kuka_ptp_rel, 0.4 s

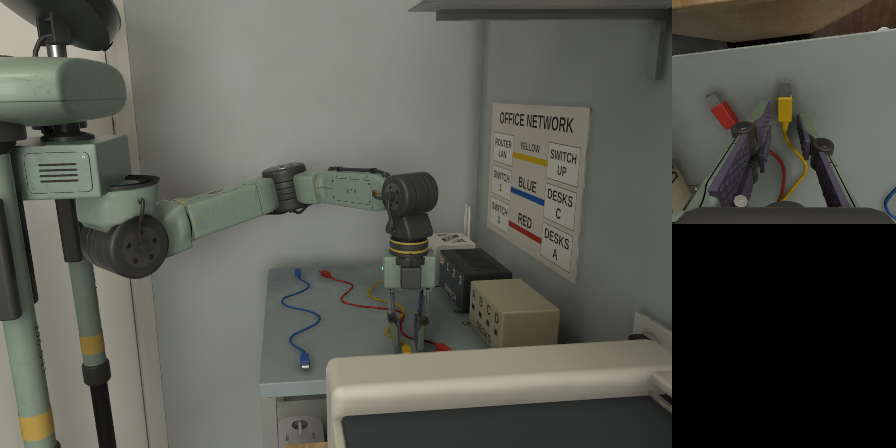R joints -42 97 83 106 -99 -95 34, 697 -94 34, 0 0 -100, -99 15 0, 27. Torso joints 580. Base. Camera 471 -937 441, 12 96 -23, 99 -13 -2

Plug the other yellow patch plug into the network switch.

PTP_REL {A1 0.03, A2 -0.95, A3 0.87, A4 0.21, A5 1.11, A6 0.57, A7 -0.09}
GRIP(0.0)
